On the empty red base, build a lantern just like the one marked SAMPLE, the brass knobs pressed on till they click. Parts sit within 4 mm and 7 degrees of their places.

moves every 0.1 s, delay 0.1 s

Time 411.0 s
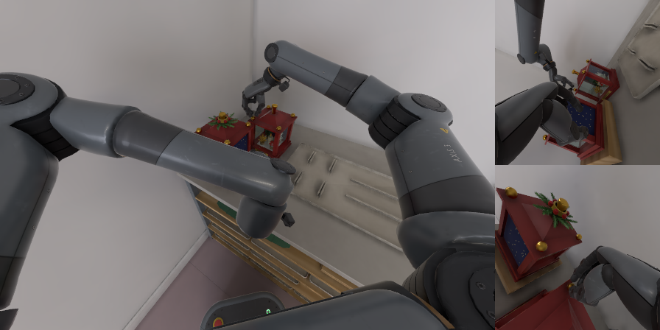C546 R503580404503599513401501516005t517534623i524556625m506554625r487541567e572541322 L500592337468576556466546418017t517477624i525431625m506456575r487460567e426527302

Rt500504500i500496500
Rt500506500
R500501500t500506500
R500502500t500503499i500498499m500498499
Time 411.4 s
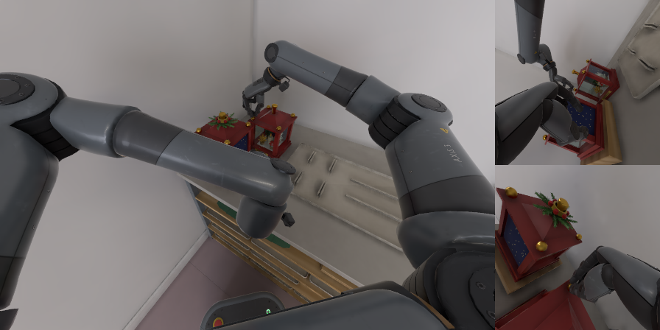C546 R503580404503599513401501516000t517539624i524552625m506551625r487541567e572541322 L500592337468576556466546418017t517477624i525431625m506456575r487460567e426527302

R500502500t502515494i499491497m500493496r500500498
R499503499t502520492i499489496m500490495r500500497
R499504499t502514495i499492497m500494497
R500507500t501505498i500496498m500499499r500500497
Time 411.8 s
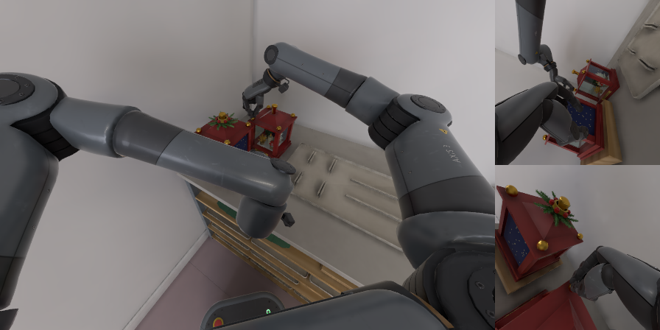C546 R502582404503599513401501516000t517542623i524551625m506548623r487541565e572541322 L500592337468576556466546418017t517477624i525431625m506456575r487460567e426527302

R501511501t502516493i499490496m500495497r500500497
R501516502t505531484i499483492m500488493
R501520502t506537478i498477489m500483490r500500497
R501525503t505533482i498480491m500486492
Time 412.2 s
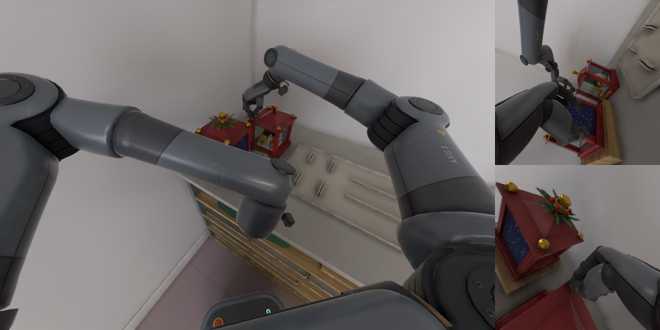C546 R502583405502599515401500516000t516543623i524552625m506547622r487541562e572542323 L500591337468576557466546418017t517477624i525431625m506456575r487460567e426527303

R501530504t505527486i499482492m500489494r500500497
R501535504t504523489i499485493m500492495r500501498
R502539504t503518492i499487495m500494497r500501499
R500506507499500500500t503513495i499490496m500496499r500501501
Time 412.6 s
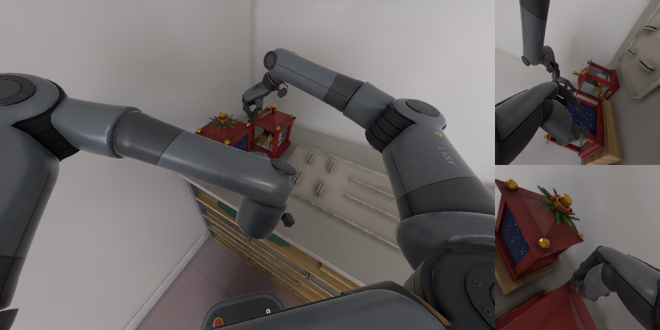C545 R502583407501599517401499516000t516543622i524551625m506545621r487541558e572544325 L500591338468576557466547419017t517477624i525431625m506456575r487460567e426527304

Rt502508497i499492497m500500501r500500502
Rt501506499i500495498m500503502r500500502
Rt501508497i500495498m500500501r500499502
Rt500506499i500496499m500501502r500499502
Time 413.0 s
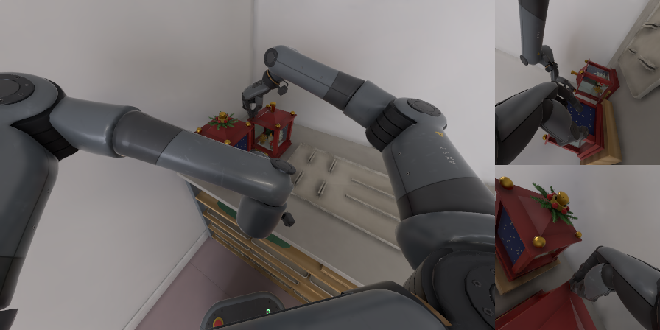C546 R502582406501599516401498516000t517541623i524550625m506545622r487541560e572543322 L500591337468576556466546418017t517477624i525431625m506456575r487460567e426527302

R502506502t500503499i500498499m500504502r500499502 L501501502
R501505502t501507498i500497499m500501501r500500503
R501504501t500506498
R501503501m500501501r500500501
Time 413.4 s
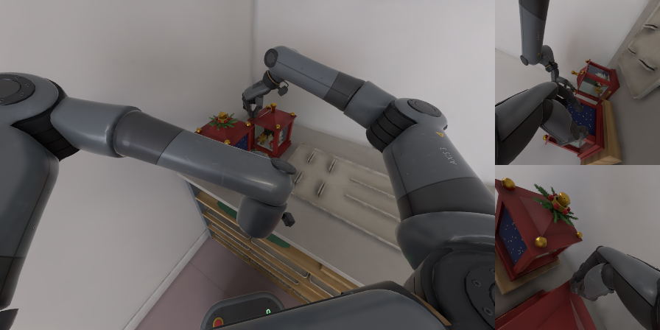C546 R502582406501599516401498516000t517541623i524550625m506545622r487541563e572543322 L500591337468576556466546418017t517477624i525431625m506456575r487460567e426527302

R501502501t500505498
Rt500506498
R500502501
R500501500499500499500
R502500498498500498500
